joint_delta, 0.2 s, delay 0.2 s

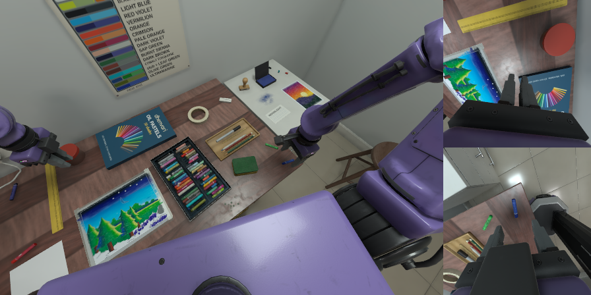R joints 162 20 -21 142 -33 -20 102, 301 -343 80, 0 2 -100, -100 -7 0, 62. L joints 109 77 69 104 -54 -104 -40, 474 404 143, 0 0 -100, 99 -15 0, 14. Torso joints 688. Base. Head -17 61. Camera 113 -19 636, 47 -14 -87, -29 -96 0

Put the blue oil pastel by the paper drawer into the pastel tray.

R498493495499498503499500 B500500500 E500500
